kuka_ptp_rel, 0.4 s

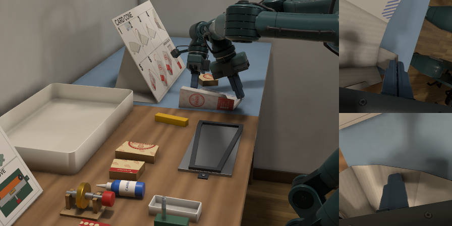R joints 79 24 -92 67 -76 64 -145, 556 -53 796, -2 42 -91, 6 -90 -42, 0. L joints 93 12 -107 84 117 -82 -22, 392 7 830, -39 -2 -92, -92 -4 39, 0. Torso joints 318. Base. Camera 196 1377 1317, 27 -89 -37, -95 -30 1

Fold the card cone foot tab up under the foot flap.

R: PTP_REL {A1 -0.02, A2 -0.03, A3 0.01, A4 -0.08, A5 0.02, A6 0.01, A7 -0.06}
L: PTP_REL {A1 1.34, A2 0.10, A3 -0.01, A4 0.56, A5 -2.41, A6 0.99, A7 1.03}
L: GRIP(0.0)
